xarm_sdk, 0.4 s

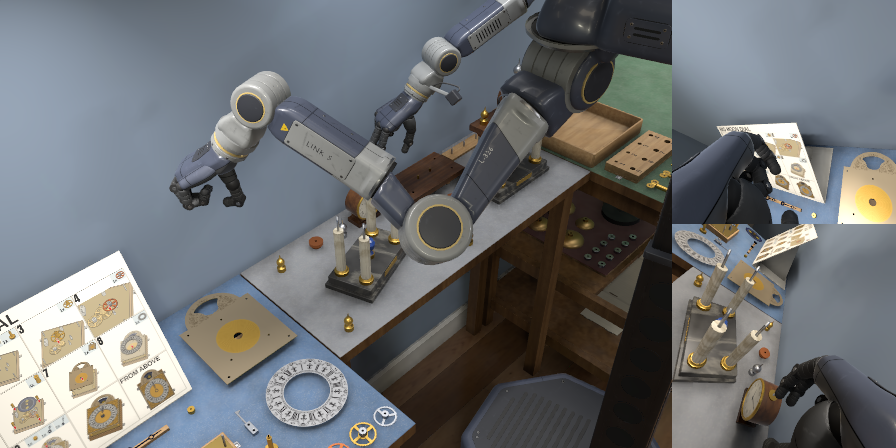R 521 -5 1001, 8 -1 -100, 46 89 3, 42, tips 15 18 124, 24 75 125, 6 75 125, -10 40 66, -21 39 59. L 513 545 1211, 0 0 -100, -87 -49 0, 25, tips 16 -19 107, 16 -74 108, 6 -43 74, -10 -40 66, -21 -39 60. Base. Camera -210 1108 1889, 49 -60 -63, -80 -59 -7
right.set_servo_cartesian([520.5, -5.5, 1000.8, 178.2, 4.2, 152.4])
right.set_gripper_position(369)
right.move_thumb(14.7, 18.3, 123.9)
right.move_index(24.1, 74.8, 125.0)
right.move_middle(6.0, 75.1, 124.6)
right.move_ring(-10.2, 40.0, 66.1)
right.move_little(-21.3, 39.2, 59.5)
left.set_servo_cartesian([512.8, 544.7, 1210.7, -179.9, -0.2, -60.5])
left.set_gripper_position(221)
left.move_thumb(16.0, -18.9, 106.7)
left.move_index(16.3, -74.3, 107.7)
left.move_middle(6.3, -43.5, 74.1)
left.move_ring(-9.8, -40.2, 66.1)
left.move_little(-21.0, -38.8, 59.8)
base.move(0.0, 0.0, 0.0)

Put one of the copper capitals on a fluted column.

right.set_servo_cartesian([505.4, -105.6, 1004.0, 179.5, -0.8, 156.8])
right.set_gripper_position(371)
right.move_thumb(14.8, 18.0, 123.9)
right.move_ring(-10.3, 39.9, 66.1)
right.move_little(-21.3, 39.3, 58.9)
left.set_servo_cartesian([512.5, 545.4, 1210.7, -179.9, -0.2, -60.4])
left.set_gripper_position(222)
left.move_thumb(16.2, -18.5, 106.7)
left.move_index(16.2, -74.4, 107.7)
left.move_middle(6.3, -43.5, 74.2)
left.move_ring(-9.9, -41.1, 66.1)
left.move_little(-20.8, -38.7, 59.9)
base.move(0.0, 0.1, 0.0)
